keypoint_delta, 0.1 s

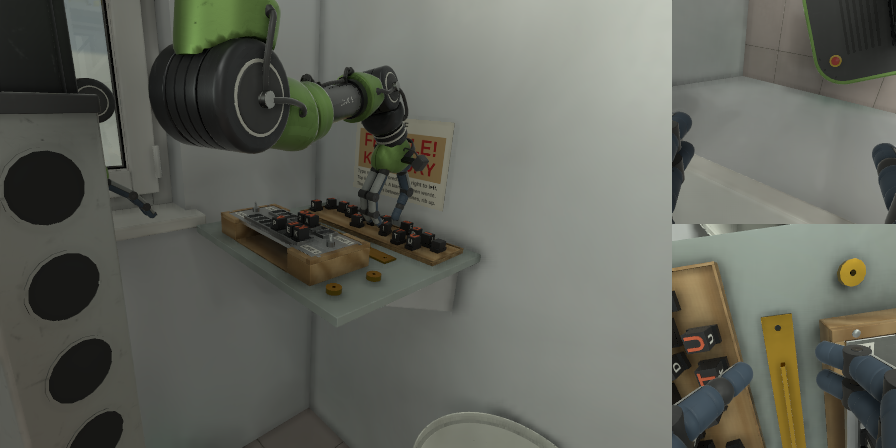R 107 215 728, -4 100 -3, -78 -5 -62, 46, tips 0 -32 146, 12 31 147, -12 31 147. L -419 257 696, 24 94 25, -65 34 -67, 126, tips 0 75 145, 12 -74 147, -12 -74 147. Base. Camera 309, 1 31 95, 100 -4 0

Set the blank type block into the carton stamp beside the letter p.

R565512518508500503499501500t500500500i500500500m500500500 L500500500 B500500500
